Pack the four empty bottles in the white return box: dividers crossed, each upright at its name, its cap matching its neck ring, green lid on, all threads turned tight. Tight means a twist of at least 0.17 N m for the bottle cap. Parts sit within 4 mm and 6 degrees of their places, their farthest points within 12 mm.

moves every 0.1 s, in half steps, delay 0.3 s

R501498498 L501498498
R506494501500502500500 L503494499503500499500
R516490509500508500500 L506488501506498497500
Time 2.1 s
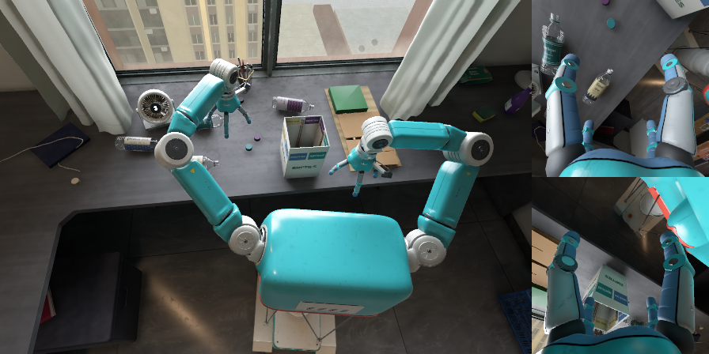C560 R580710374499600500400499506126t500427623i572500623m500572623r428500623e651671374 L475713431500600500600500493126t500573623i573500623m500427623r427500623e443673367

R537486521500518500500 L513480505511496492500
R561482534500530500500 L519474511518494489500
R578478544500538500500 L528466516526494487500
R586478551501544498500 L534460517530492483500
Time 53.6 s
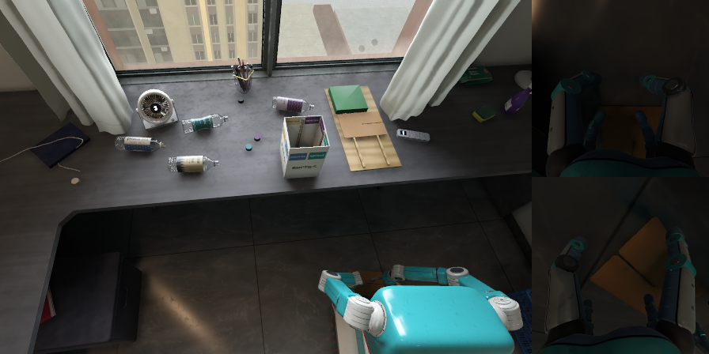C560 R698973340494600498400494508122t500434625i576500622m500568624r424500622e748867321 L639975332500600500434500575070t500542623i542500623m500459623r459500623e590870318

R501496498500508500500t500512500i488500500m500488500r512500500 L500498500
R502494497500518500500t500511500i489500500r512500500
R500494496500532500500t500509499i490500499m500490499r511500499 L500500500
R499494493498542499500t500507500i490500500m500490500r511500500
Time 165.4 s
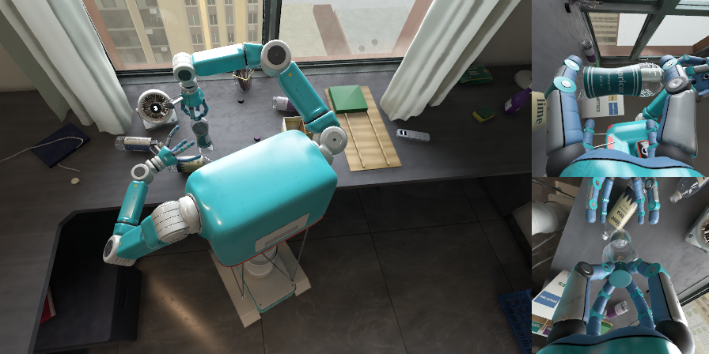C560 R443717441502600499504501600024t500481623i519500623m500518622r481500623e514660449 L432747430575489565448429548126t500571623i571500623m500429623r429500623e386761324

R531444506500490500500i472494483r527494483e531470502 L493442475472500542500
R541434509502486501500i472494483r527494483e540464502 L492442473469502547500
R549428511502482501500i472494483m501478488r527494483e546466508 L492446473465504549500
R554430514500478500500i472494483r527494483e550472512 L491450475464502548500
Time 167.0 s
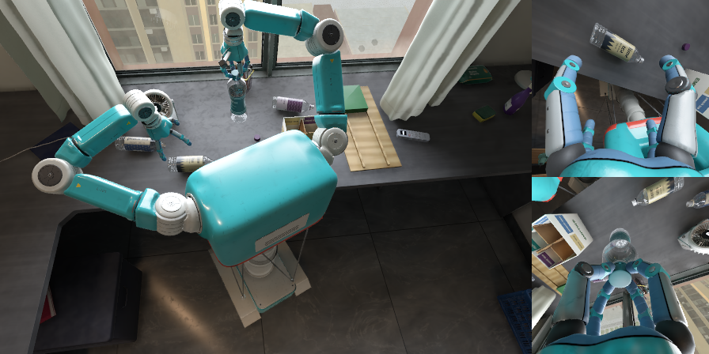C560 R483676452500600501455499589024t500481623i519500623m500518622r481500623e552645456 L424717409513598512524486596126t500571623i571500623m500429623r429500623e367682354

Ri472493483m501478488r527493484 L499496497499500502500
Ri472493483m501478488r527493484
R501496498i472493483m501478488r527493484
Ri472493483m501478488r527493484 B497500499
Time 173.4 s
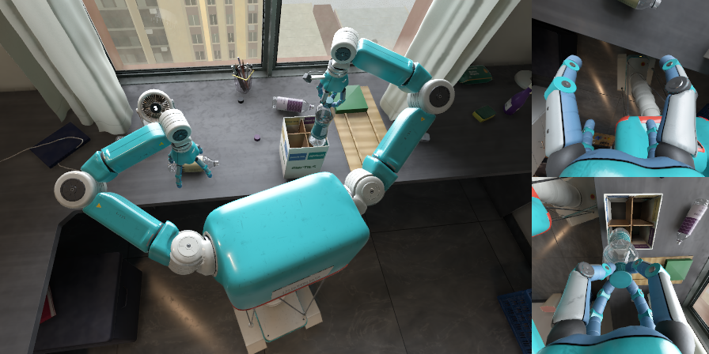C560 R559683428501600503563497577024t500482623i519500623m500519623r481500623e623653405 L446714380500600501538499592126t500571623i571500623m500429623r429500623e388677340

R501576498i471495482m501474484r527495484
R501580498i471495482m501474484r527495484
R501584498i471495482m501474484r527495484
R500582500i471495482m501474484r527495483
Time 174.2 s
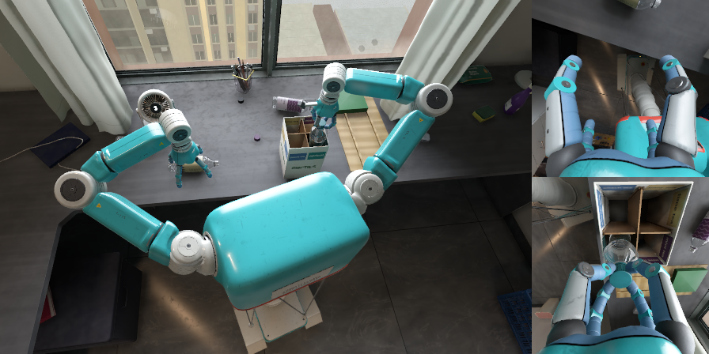C560 R559714428502600502564497577024t500482623i519500623m500519623r481500623e628661407 L446714380500600501538499592126t500571623i571500623m500429623r429500623e388677340

R501544498i471495482m501474484r527495484
R501532498i471495482m501474484r527495483
R501522498i471495482m501474483r527495483
R499516497i471495482m501474483r527495483
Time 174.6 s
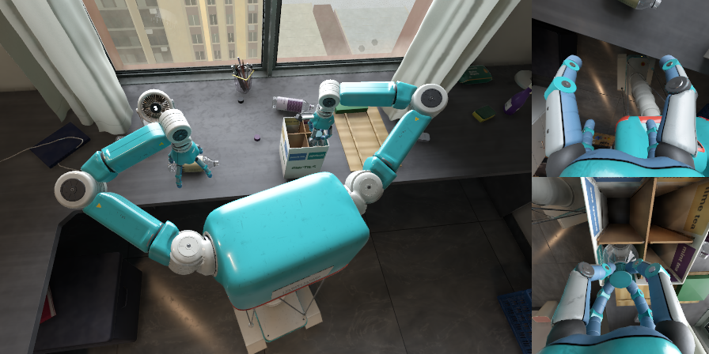C560 R559729428502600502564497577024t500482623i519500623m500519623r481500623e628664410 L446714380500600501538499592126t500571623i571500623m500429623r429500623e388677340

Ri471495482m501474484r527495483
R500500500i471495482m502474484r527495483
Ri471495482m502475484r527495483
Ri471495482m502475484r527495483
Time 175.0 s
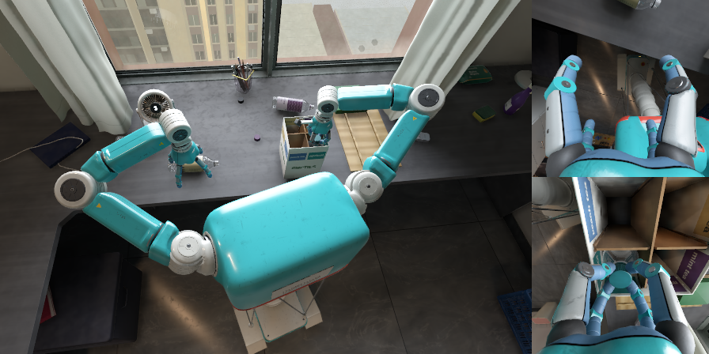C560 R559734428502600502564497577024t500481623i519500623m500518622r481500623e628666411 L446714380500600501538499592126t500571623i571500623m500429623r429500623e388677340

R501498498i471495482m502475484r527495483
R503500499i471495482m502475484r527495483
R503502499i471495482m502475484r527495483
R503506499i471495482m502475484r527495483
R504508500i471495482m502475484r527495483
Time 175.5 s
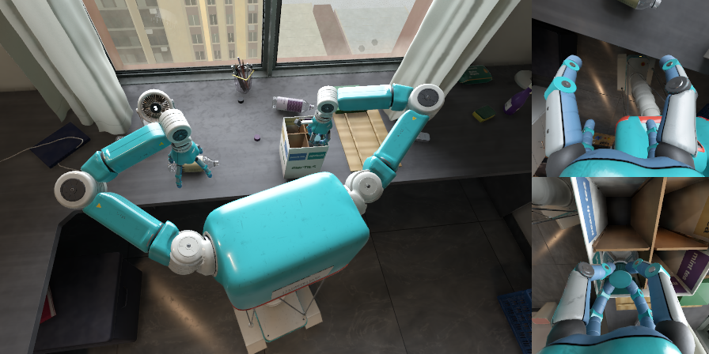C560 R559734428502600502564497577024t500481623i519500623m500518622r481500623e627666411 L446714380500600501538499592126t500571623i571500623m500429623r429500623e388677340

R504506500501500498500i471495482m502475484r527495483
R503506499i471495482m502475484r527495483
R500508500i471495482m502475484r527495483
R500508500i471495482m502475484r527495483
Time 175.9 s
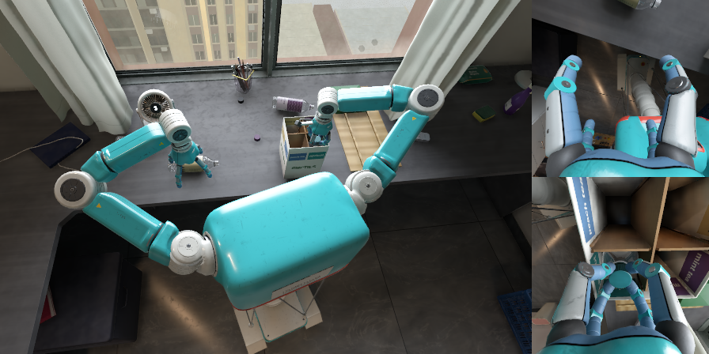C560 R559736428502600502564497577024t500481623i519500623m500518622r481500623e628667411 L446714380500600501538499592126t500571623i571500623m500429623r429500623e388677340

R501498498t500522487i469495480m502473483r529495482
Rt500523487i468495479m502471482r530495481
Rt500523486i468495478m502472481r530495480
R501498498i468495479m502472482r530495481
Ri468495479m502472482r530495481
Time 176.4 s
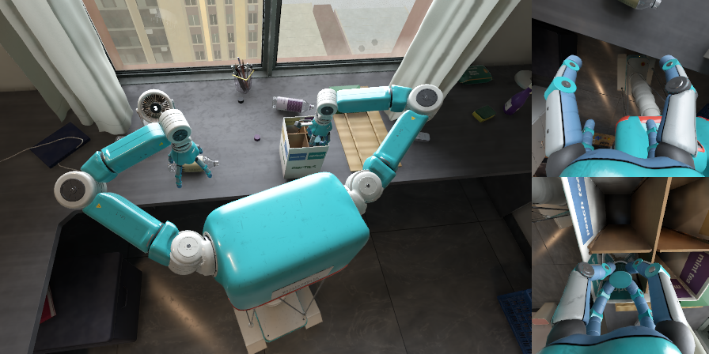C560 R559737428502600503564497577024t500482623i519500623m500518622r481500623e627667412 L446714380500600501538499592126t500571623i571500623m500429623r429500623e388677340

Ri468495479m502472482r530495481
Rt500519490i473498484m501476486r525498485
Rt500507497i489498496m501490496r510498496
Rt500499500i501500500m500501500r499500500
Rt500498500i502500500m500502500r498500500
Rt500497500i503500500m500503500r497500500
Rt500497500i503500500m500503500r497500500
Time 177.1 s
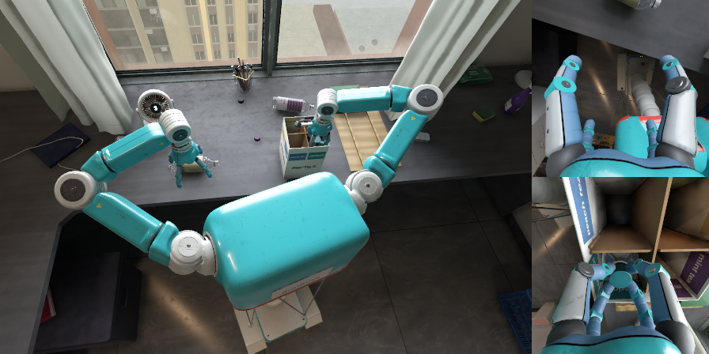C560 R559737428502600503564497577025t500481623i519500624m500519622r481500623e627667412 L446714380500600501538499592126t500571623i571500623m500429623r429500623e388677340

hold
Ri503500500r498500500
Rt500499500m500501500
Rr499500500
Rt500499500m500501501
hold
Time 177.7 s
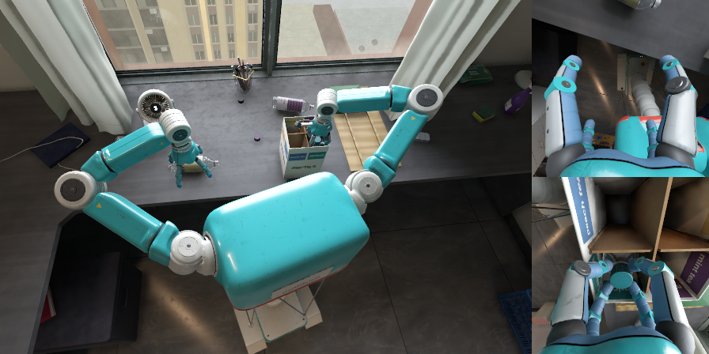C560 R560737428502600503564496577033t500477623i524500624m500523623r476500623e627667412 L446714380500600501538499592126t500571623i571500623m500429623r429500623e388677340

Rm500501500
hold
hold
hold
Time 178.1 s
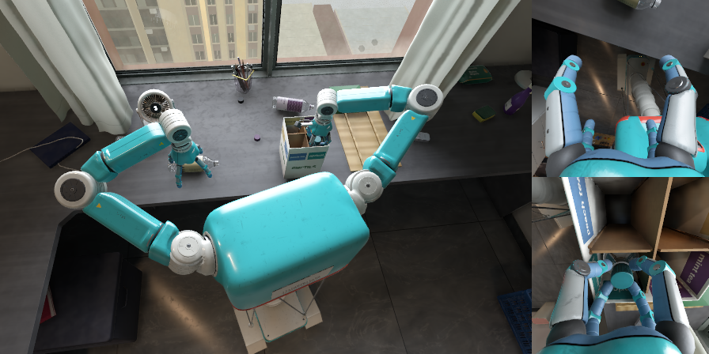C560 R559737428502600503564496577036t500476623i525500624m500524623r476500623e627667412 L446714380500600501538499592126t500571623i571500623m500429623r429500623e388677340

R500490500
R501480498
R501470498
R501460498
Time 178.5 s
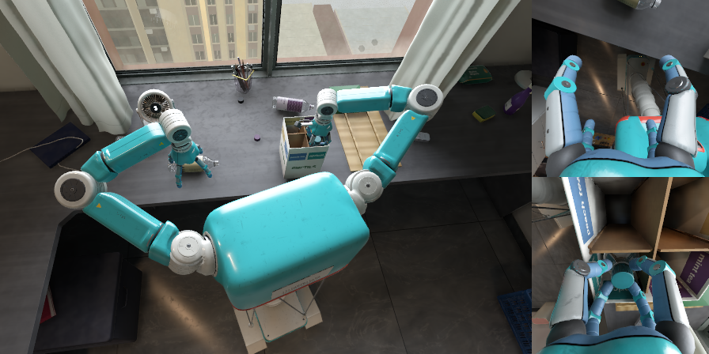C560 R559737428502600503564496577036t500475623i525500624m500525623r476500623e627667412 L446714380500600501538499592126t500571623i571500623m500429623r429500623e388677340

R500448500
R498442499
R499452497
R501470498
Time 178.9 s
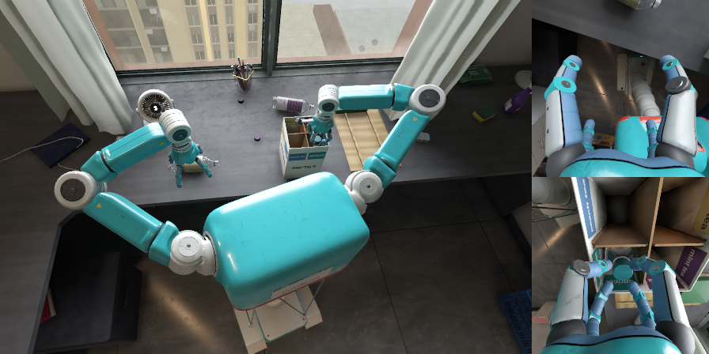C560 R560731429502600503564496577036t500475623i525500624m500525623r476500623e628666410 L446714380500600501538499592126t500571623i571500623m500429623r429500623e388677340

R503484499
hold
hold
hold
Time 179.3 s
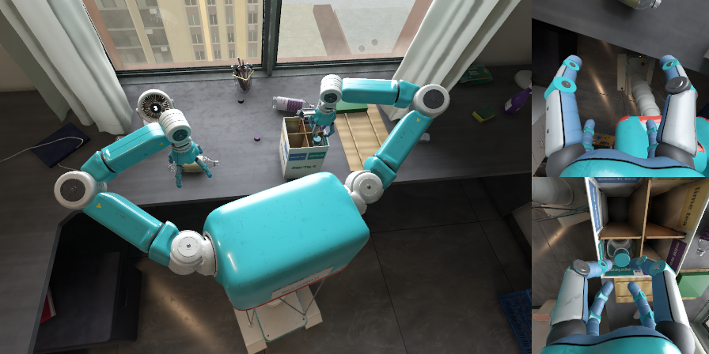C560 R559722428502600503564496577036t500475623i525500624m500525623r476500623e628664409 L446714380500600501538499592126t500571623i571500623m500429623r429500623e388677340

R500506500499500502500t500499500r499500500
R500516500
R503530499496500503500
R504538500496500503500
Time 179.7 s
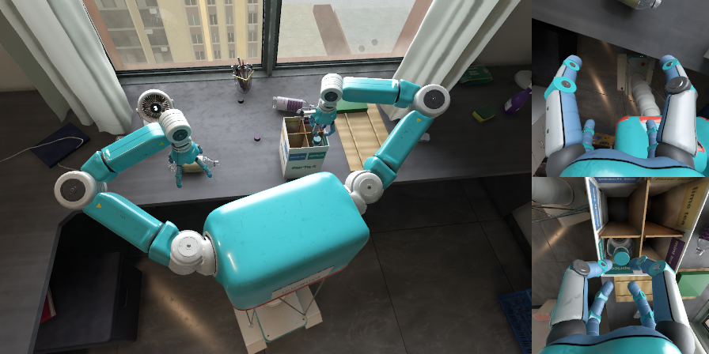C560 R560721428502600503564496577036t500475623i525500624m500525623r476500623e629664409 L446714380500600501538499592126t500571623i571500623m500429623r429500623e388677340

R503536502
R502530501499500502500
R501524498
R501516498
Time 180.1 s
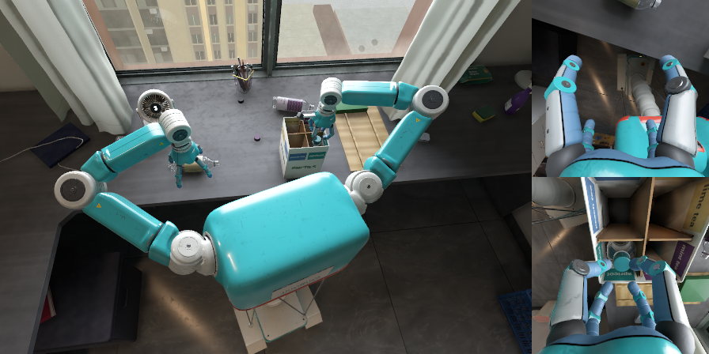C560 R560727429500600501564499577037t500475623i525500624m500525623r475500623e629666409 L446714380500600501538499592126t500571623i571500623m500429623r429500623e388677340

R501508498
hold
hold
hold
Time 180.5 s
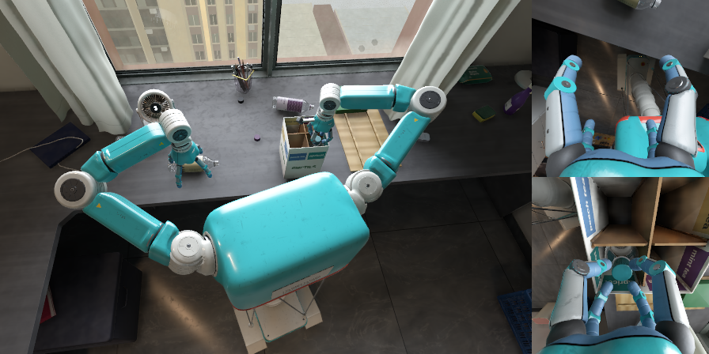C560 R560733429500600500564500577037t500475623i525500624m500525623r475500623e629668410 L446714380500600501538499592126t500571623i571500623m500429623r429500623e388677340

hold
R500500500
R501502498
R501506498
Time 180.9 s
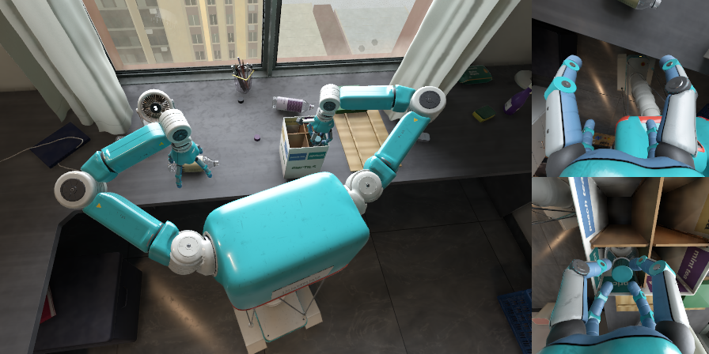C560 R560734429500600500564500577037t500475623i525500624m500525623r475500623e629668411 L446714380500600501538499592126t500571623i571500623m500429623r429500623e388677340

R501508498e496496500
R499508497
R499504497
R501504498
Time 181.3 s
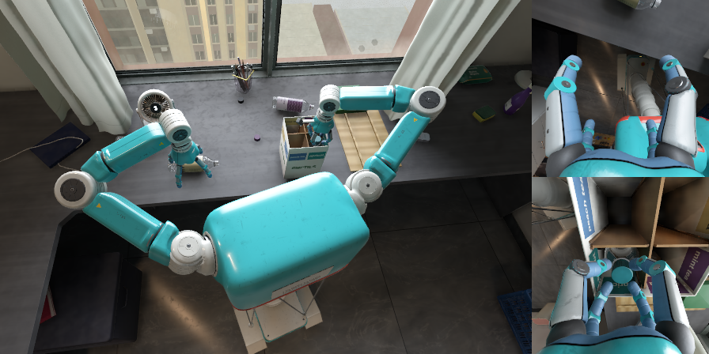C560 R560735429500600500564500577037t500475623i525500624m500525623r475500623e629668411 L446714380500600501538499592126t500571623i571500623m500429623r429500623e388677340

hold
R500500500
hold
R501498498
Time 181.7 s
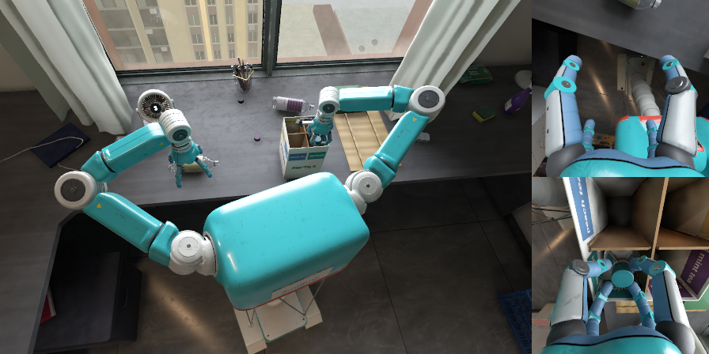C560 R560737429500600500564500577037t500475623i525500624m500525623r475500623e629668411 L446714380500600501538499592126t500571623i571500623m500429623r429500623e388677340

hold
Rt500506500i494500499m500496500r505500500
hold
Rt500506500i494500500m500496500r505500500
Rt500506500i495500500m500495500r505500500
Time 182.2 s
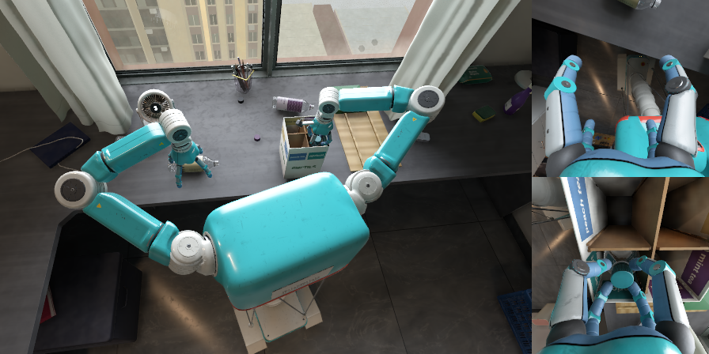C560 R560737429500600500564500577037t500475623i525500624m500525623r475500623e629668411 L446714380500600501538499592126t500571623i571500623m500429623r429500623e388677340

Rt500506500i501500500m500501500r505500500
Rt500504498i494500497m500495498r505500498
Rt500509495i485500493m500486493r514500493
Rt500511493i481500491m500481491r516500491
hold
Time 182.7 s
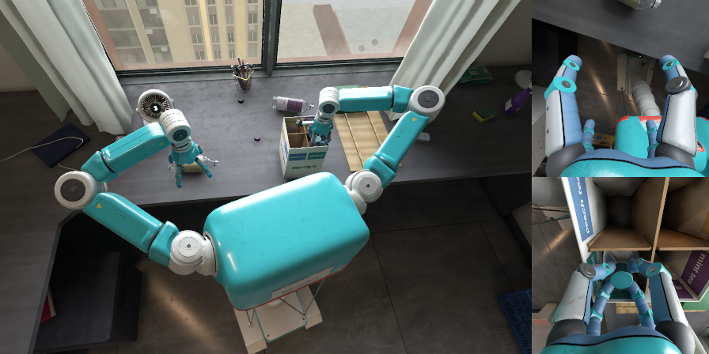C560 R560737429500600500564500577027t500482624i521500624m500522624r480500624e629668411 L446714380500600501538499592126t500571623i571500623m500429623r429500623e388677340

Rt500510495
hold
Rr515501493
hold
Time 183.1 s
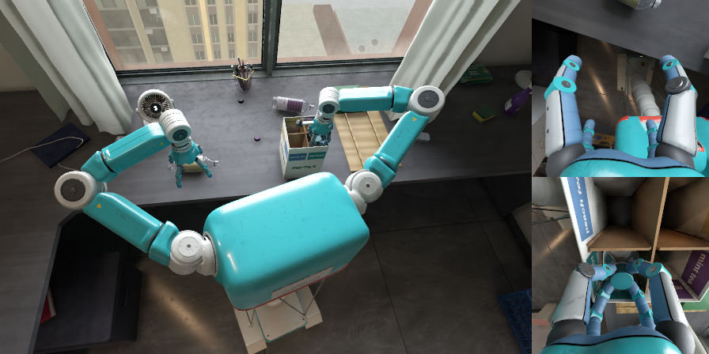C560 R560737429500600500564500577025t500483622i519500623m500521623r481500623e629668411 L446714380500600501538499592126t500571623i571500623m500429623r429500623e388677340

R501494498
R501490498
R499490497
R497492496497500501500i483501492r515501493
R497498496i483501492r515501493
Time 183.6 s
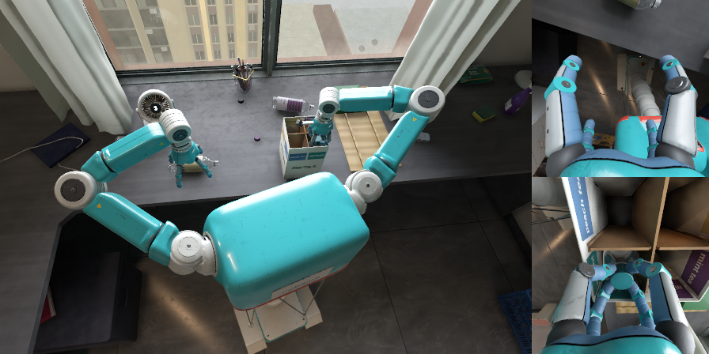C560 R560737429500600500564500577025t500483623i519500623m500521623r481500623e629668411 L446714380500600501538499592126t500571623i571500623m500429623r429500623e388677340

R499502497i483501492r515501493
R501504498i483502492r515502493
R501506498i483502492m501482492r515502493
R501506498i483502492m501482492r515502493
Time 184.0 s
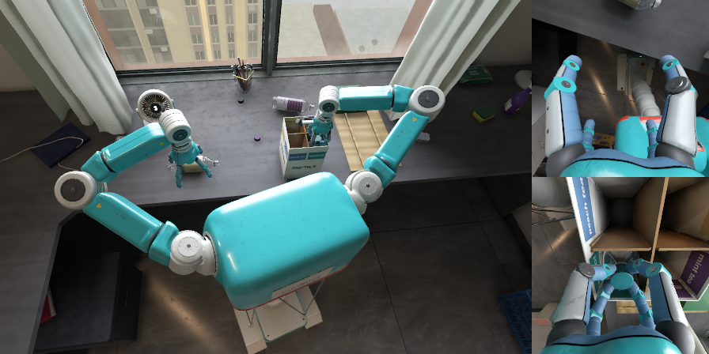C560 R560736429499600499564501577025t500483623i519500623m500521623r481500623e629668411 L446714380500600501538499592126t500571623i571500623m500429623r429500623e388677340

R501506498i483502492m501482492r515502493
R501498498t500511495i482502491m501481491r517502492
Ri481502491m501480491r517502492
Ri481502491m501480491r517502492
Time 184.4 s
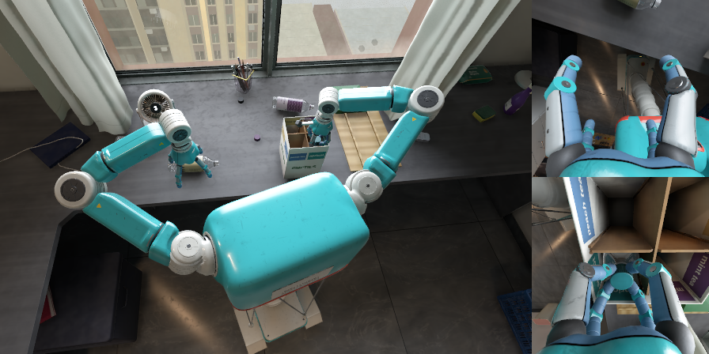C560 R560737428499600499564501577025t500483623i519500623m500521623r481500623e629668411 L446714380500600501538499592126t500571623i571500623m500429623r429500623e388677340

Ri481502491m501481491r517502492
Ri482502491m501481490r517502491
Ri482502491m501481490r517502491
R500498500t500507497i488502495m501487495r512502495
Rt500502499i497500499m500497499r503500499
Rt500499500i501500500m500501500r499500500
Rt500498500i502500500m500502500r498500500
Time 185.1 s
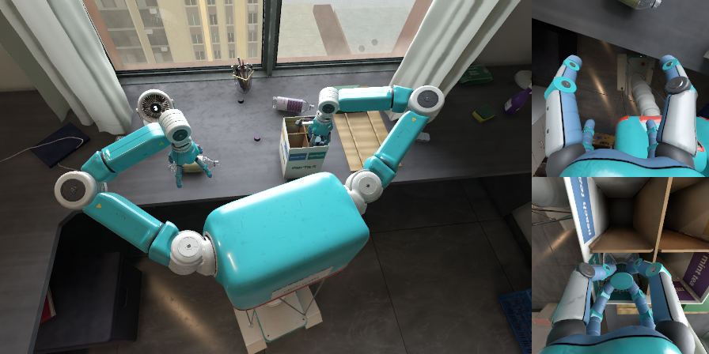C560 R560737429499600499564501577025t500483623i519500623m500521623r481500623e629668411 L446714380500600501538499592126t500571623i571500623m500429623r429500623e388677340

Rt500497500i503500500m500503500r497500500
Rt500496500i503500500m500503500r497500500
Ri503500500m500503500r497500500
R501498498t500497500m500500499
Rt500498500m500499500
Rm500499500r499500500
Rt500499500
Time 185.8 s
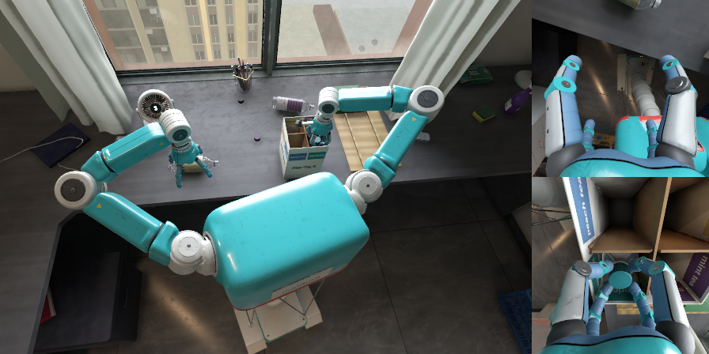C560 R560737429499600499564501577035t500477623i524500623m500525623r477500623e628668411 L446714380500600501538499592126t500571623i571500623m500429623r429500623e388677340

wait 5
R501490498
R501480498
R500470500
R501460498
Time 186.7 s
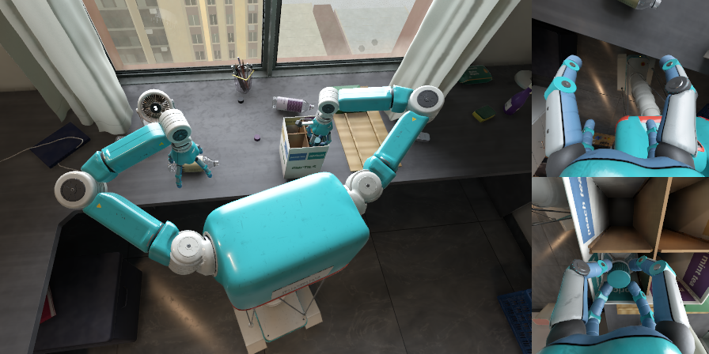C560 R560737429499600499564501577036t500475623i525500623m500525623r476500623e629668411 L446714380500600501538499592126t500571623i571500623m500429623r429500623e388677340

R501448498
R501442498
R500452500
R500468500
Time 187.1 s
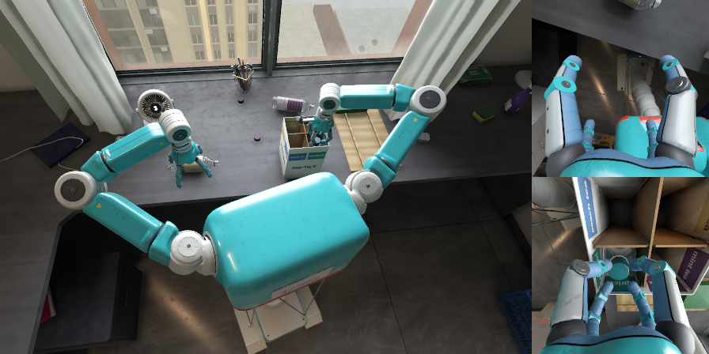C560 R560732429499600499564501577036t500475623i525500623m500525623r476500623e629667410 L446714380500600501538499592126t500571623i571500623m500429623r429500623e388677340

R499484497
hold
R501498498
hold
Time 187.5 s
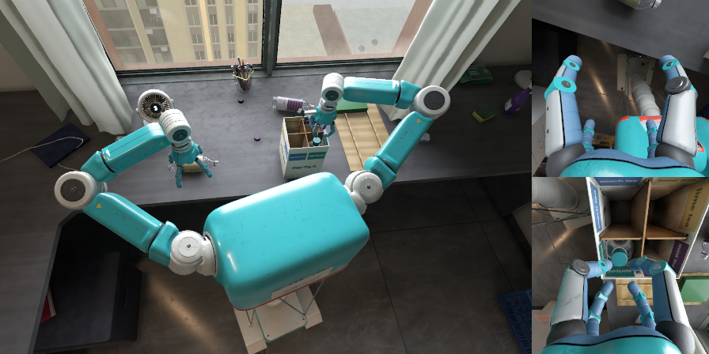C560 R560722429499600499564501577036t500475623i525500623m500525623r476500623e629665408 L446714380500600501538499592126t500571623i571500623m500429623r429500623e388677340

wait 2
B503500505
B512500517
B523501536
R494500503 L496500503 B533502552
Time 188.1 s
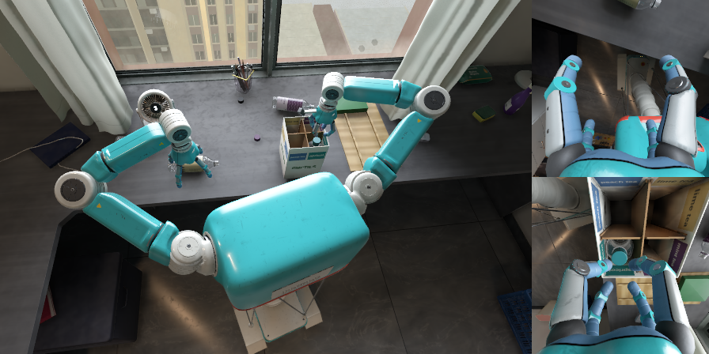C560 R560722429499600499564501577036t500475623i525500623m500525623r476500623e629665408 L446714380500600501538499592126t500571623i571500623m500429623r429500623e388677340

L495500502 B538502561
B539503561
B535505549
B527507529
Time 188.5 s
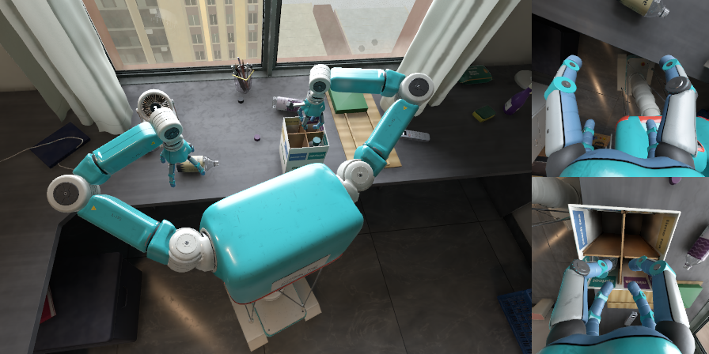C560 R546722440499600499556501583036t500475623i525500623m500525623r476500623e617665426 L437714381500600501530499595126t500571623i571500623m500429623r429500623e383677336

B515508503
R508496498 L508496498 B510510486
B518509490
B529509493
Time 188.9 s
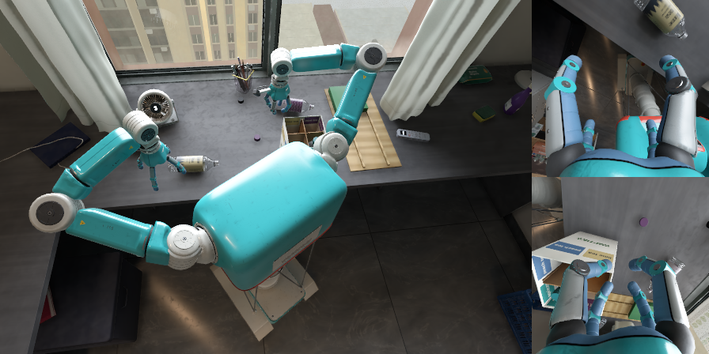C560 R518722457500600499540501592036t500475623i525500623m500524623r476500623e591665457 L422714378500600501511499599126t500571623i571500623m500429623r429500623e378677323

R487502507 L486504508 B532507484
B524506480
hold
hold
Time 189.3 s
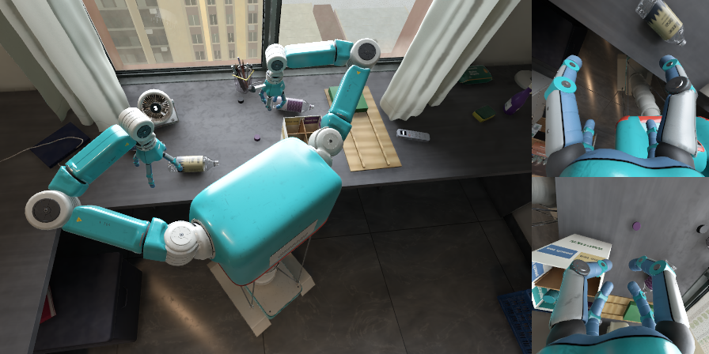C560 R513721462499600499539501592036t500475623i525500623m500524623r476500623e585665463 L418713382500600501510499599126t500571623i571500623m500429623r429500623e373677328

hold
hold
hold
hold
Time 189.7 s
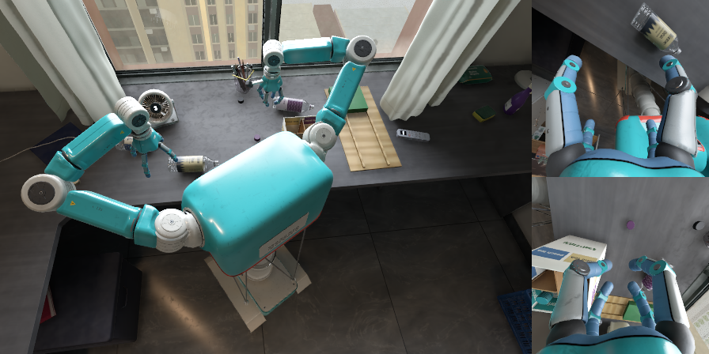C560 R513721465499600499542501591036t500475623i525500623m500524623r476500623e586665464 L415713389500600501514499599126t500571623i571500623m500429623r429500623e369677337

hold
hold
hold
hold
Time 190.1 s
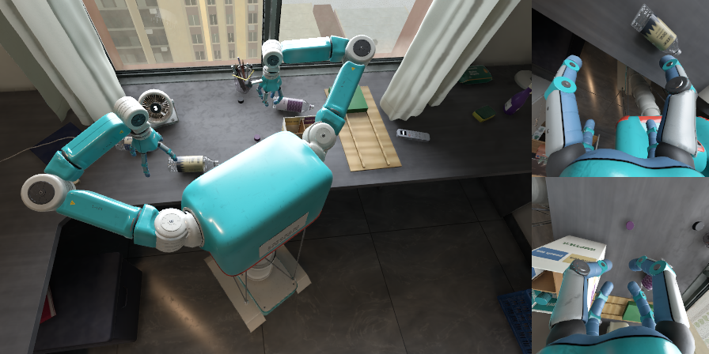C560 R513722466500600499542501591036t500475623i525500623m500524623r476500623e585665464 L415714390500600501514499599126t500571623i571500623m500429623r429500623e368677337

R497494505500492500500t500492500i508500500m500508500r492500500 L510494510500504500500 B500500500
R491494516500480500500t500484500i516500500m500516500r484500500 L519496527500512500500
R484500528500462500500t500483500i517500500m500517500r483500500 L533518548500520500500
R476508542500448500500 L541542566500528500500
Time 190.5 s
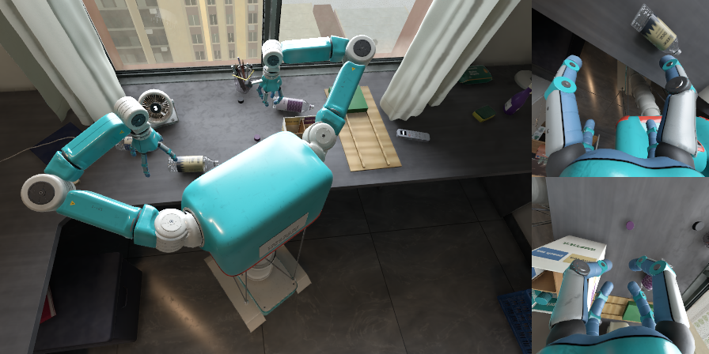C560 R512722466500600499542501591036t500475623i525500623m500524623r476500623e585665464 L414714390500600501514499599126t500571623i571500623m500429623r429500623e368677337

R472518546500440500500 L542564572500530500500
R472524546500436500500 L544576568500530500500
R473530544502436501500 L543584563502528501500
R473536544501434503500e467516518 L539588561502528501500
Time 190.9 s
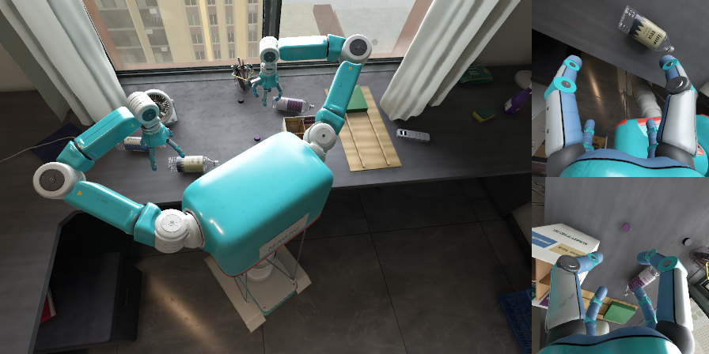C560 R509722472500600499517501598068t500459623i540500623m500540623r460500623e581666466 L421718400500600500528500596126t500571623i571500623m500429623r429500623e372680349

R475542545499434502500 L537590557500528500500
R475544545500436500500 L536592555500526500500
R475546545500436500500 L533590551502524501500
R473548544502434501500 L528582543502520501500
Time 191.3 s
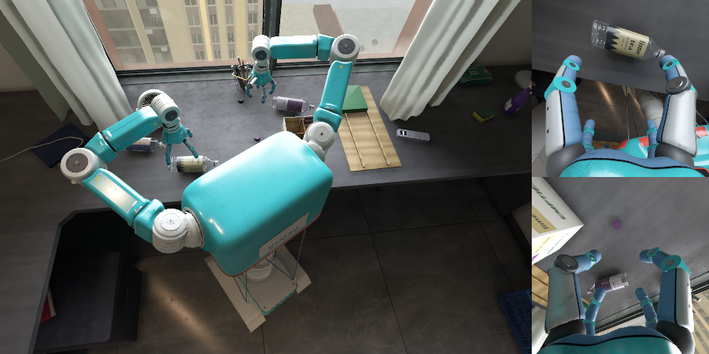C560 R503729482500600499470501595072t500457623i542500623m500542623r458500623e574669471 L430736415500600500548500588126t500571623i571500623m500429623r429500623e378691365

R474550543502434501500 L522560531500514500500
R475550541500436500500e462530515 L513536519501510498500
R474552543500436500500e461530512 L505516507
R474554543500434500500
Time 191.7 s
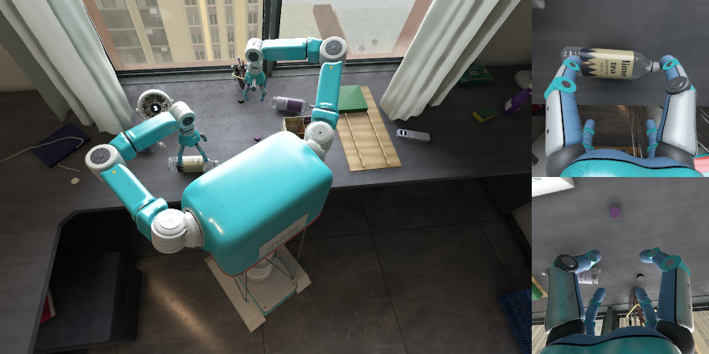C560 R497740493500600499429501570072t500457623i542500623m500542623r458500623e566676475 L437756426500600500563501578126t500571623i571500623m500429623r429500623e386702375

R475556544500434500500
R475556544502436501500
R475558541501436503500 L501496498
R475560541500434500500
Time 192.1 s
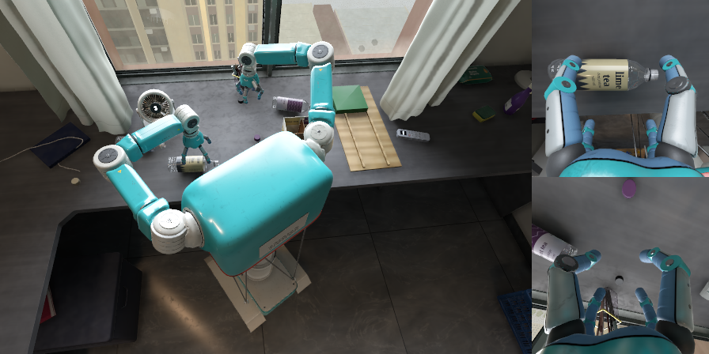C560 R491752503500600499404501529072t500457623i542500623m500542623r458500623e557683479 L438762429500600500567500575126t500571623i571500623m500429623r429500623e388706377

R477560540500436500500
R478556536500442500500e449542497
R485540526502456501500
R489524515502472501500
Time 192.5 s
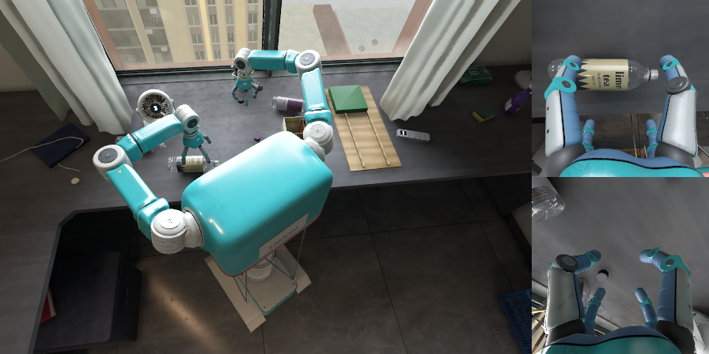C560 R485765512500600499402500481072t500457623i542500623m500542623r458500623e548694480 L438761429500600500566500575126t500571623i571500623m500429623r429500623e388706377

R496510507500486500500
hold
hold
hold
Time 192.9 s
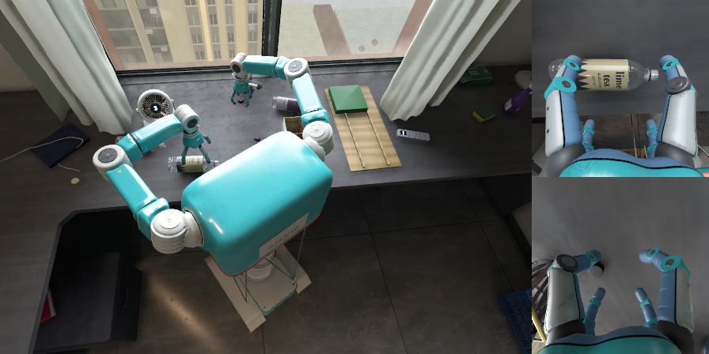C560 R481775519500600500414500450072t500457623i542500623m500542623r458500623e539702480 L438761429500600500566500575126t500571623i571500623m500429623r429500623e388706377

hold
hold
R501500503503502499500t500508500i492500500m500492500r508500500 L498500499t500495500i496500500m500505500r505500500
R498502508505504498500t500512500i488500500m500488500r512500500 L497504498
